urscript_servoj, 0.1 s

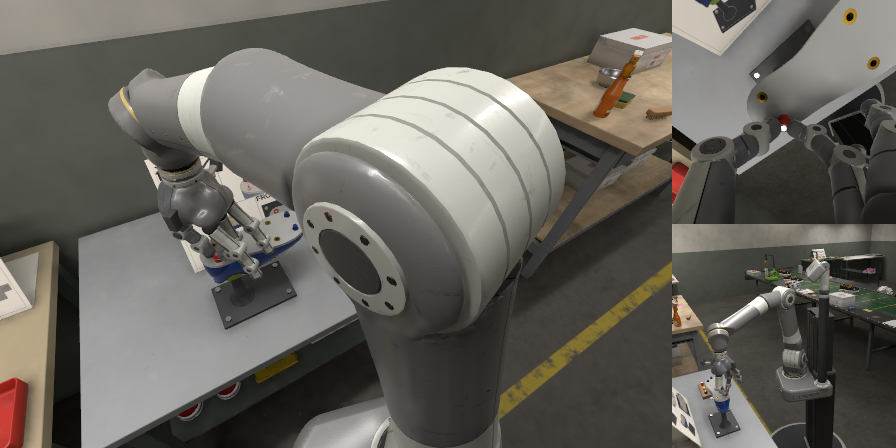R joints -56 8 -25 101 -20 84 123, 454 266 218, 0 0 -100, -45 -89 0, 5, tips 0 -16 175, 30 95 176, 0 13 177, -30 95 176. Torso joints 603. Base. Head -14 46. Camera 18 137 693, 68 -17 -72, -24 -97 0
servoj([-0.9797, 0.1482, -0.4281, 1.7699, -0.3572, 1.4714, 2.1434])
rq_move(246)
set_thumb([0.000, -0.016, 0.175])
set_index([0.030, 0.095, 0.176])
set_middle([0.000, 0.013, 0.177])
set_ring([-0.030, 0.095, 0.176])
set_torso([0.603])
set_base([0.000, 0.000, 0.0000])
set_head([-0.2446, 0.8002])

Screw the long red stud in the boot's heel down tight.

servoj([-1.0207, 0.1531, -0.4774, 1.7708, -0.3454, 1.4675, 2.5002])
rq_move(255)
set_thumb([0.000, 0.011, 0.161])
set_middle([0.000, -0.027, 0.153])
set_ring([-0.030, 0.095, 0.175])
set_base([0.000, 0.000, -0.0004])
